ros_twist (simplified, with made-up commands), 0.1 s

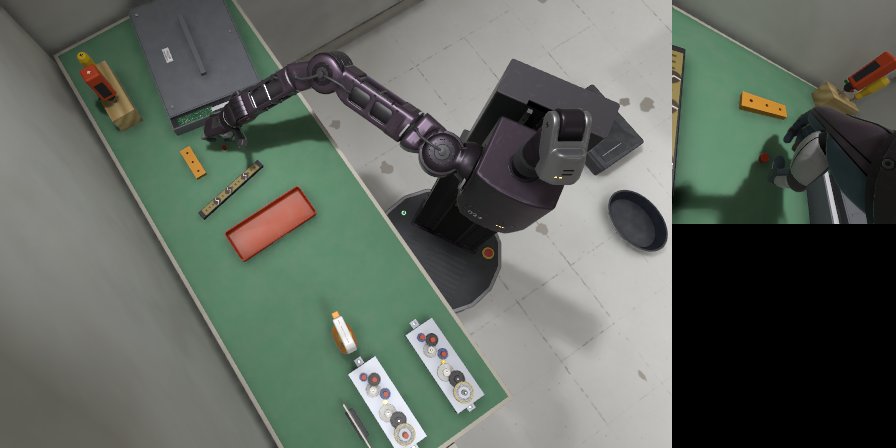R 170 -739 901, 0 1 -100, 44 -90 0, 12, tips 14 22 91, 14 57 92, 5 36 62, -8 34 55, -18 33 50. Base. Camera 545 -176 2234, -22 -12 -97, -45 89 0

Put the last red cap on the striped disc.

twist: {linear: {x: -0.006, y: -0.002, z: -0.031}, angular: {x: 0.00, y: 0.00, z: 0.00}}
gripper: {position: 0.012}
thumb: {thumb_x: 0.000, thumb_y: 0.000, thumb_z: 0.000}
index: {index_x: 0.000, index_y: 0.000, index_z: 0.000}
middle: {middle_x: 0.000, middle_y: 0.000, middle_z: 0.000}
ring: {ring_x: 0.000, ring_y: 0.000, ring_z: 0.000}
little: {little_x: 0.000, little_y: 0.000, little_z: 0.000}
cmd_vel: {linear: {x: 0.000, y: 0.000}, angular: {z: 0.00}}
